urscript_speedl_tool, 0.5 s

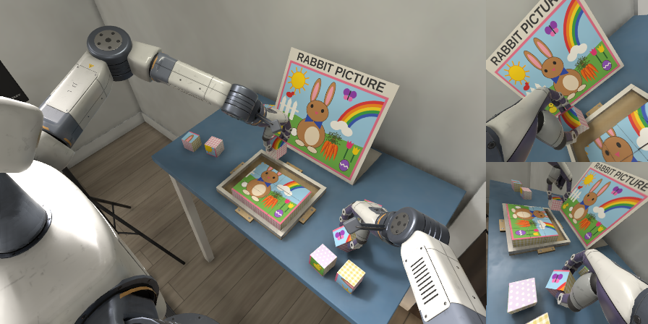R 190 678 368, -25 97 0, 2 0 100, 40, tips 15 19 124, 24 74 126, 6 74 125, -10 42 56, -22 42 51. L 37 629 648, 0 100 1, -75 0 -66, 40, tips 15 -19 124, 23 -74 125, 6 -74 125, -10 -42 56, -22 -42 51. Base. Camera 1588, -7 73 68, 100 10 0

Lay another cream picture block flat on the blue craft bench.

speedl(in_tool([0.000, 0.024, 0.001, -0.41, 0.82, 0.72]), a=5) # right
rq_move(188) # right
set_thumb([0.000, 0.000, 0.000]) # right
set_index([0.000, 0.000, 0.000]) # right
set_middle([0.000, 0.000, 0.000]) # right
set_ring([0.000, 0.000, 0.000]) # right
set_little([0.000, 0.000, 0.000]) # right
speedl(in_tool([0.106, -0.007, 0.000, -0.01, 0.00, 1.26]), a=5) # left
rq_move(188) # left
set_thumb([0.000, 0.000, 0.000]) # left
set_index([0.000, 0.000, 0.000]) # left
set_middle([0.000, 0.000, 0.000]) # left
set_ring([0.000, 0.000, 0.000]) # left
set_little([0.000, 0.000, 0.000]) # left
set_base([0.000, 0.000, 0.000])
